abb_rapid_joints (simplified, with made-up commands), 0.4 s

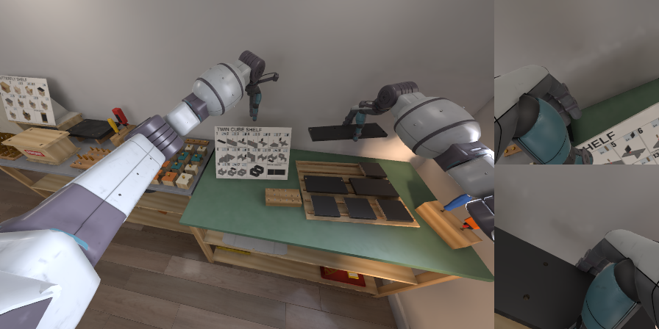R joints 76 41 -52 66 56 -65 13, 914 -378 293, 0 0 -100, 100 9 0, 105, tips 20 -6 153, 30 121 156, 5 119 155. L joints 84 19 -56 63 44 -87 42, 908 108 335, -19 -3 -98, -97 -15 20, 50, tips 21 -23 154, 30 -93 154, 6 -93 154. Torso joints 552. Base. Camera 132 14 754, 70 12 -71, 17 -99 0
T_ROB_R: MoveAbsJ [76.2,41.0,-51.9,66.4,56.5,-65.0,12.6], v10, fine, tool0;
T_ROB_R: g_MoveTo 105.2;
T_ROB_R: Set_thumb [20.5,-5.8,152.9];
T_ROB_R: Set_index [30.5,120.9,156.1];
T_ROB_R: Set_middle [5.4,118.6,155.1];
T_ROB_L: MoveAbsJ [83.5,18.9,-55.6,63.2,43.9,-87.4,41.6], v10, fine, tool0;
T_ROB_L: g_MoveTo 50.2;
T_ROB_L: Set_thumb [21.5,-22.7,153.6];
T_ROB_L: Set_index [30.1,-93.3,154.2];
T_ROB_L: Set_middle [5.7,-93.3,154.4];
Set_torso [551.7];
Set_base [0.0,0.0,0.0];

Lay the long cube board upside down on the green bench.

T_ROB_R: MoveAbsJ [76.2,41.0,-51.9,66.8,56.4,-65.2,13.0], v50, fine, tool0;
T_ROB_R: g_MoveTo 90.3;
T_ROB_R: Set_thumb [24.4,42.2,151.9];
T_ROB_R: Set_index [28.5,98.9,159.1];
T_ROB_R: Set_middle [6.1,103.3,154.2];
T_ROB_L: MoveAbsJ [83.3,19.3,-55.4,63.7,44.1,-87.4,41.6], v50, fine, tool0;
T_ROB_L: g_MoveTo 50.5;
T_ROB_L: Set_thumb [21.7,-22.8,153.7];
T_ROB_L: Set_index [29.9,-93.6,153.9];
T_ROB_L: Set_middle [5.8,-93.4,154.1];
Set_base [-11.5,18.2,0.0];
